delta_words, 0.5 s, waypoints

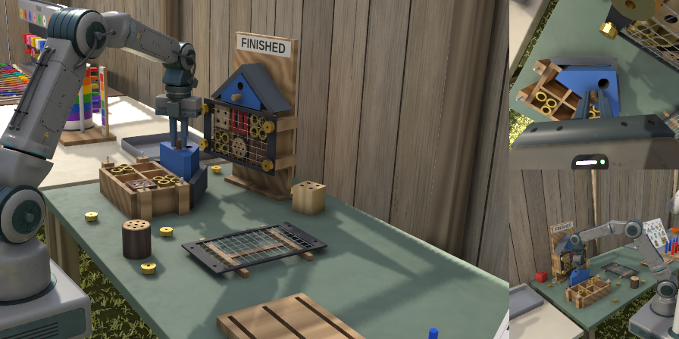R -184 450 1649, 0 100 0, 97 0 -23, 15. Base. Camera 597, 1 30 95, 100 -3 0

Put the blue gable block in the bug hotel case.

R down 17 close 6
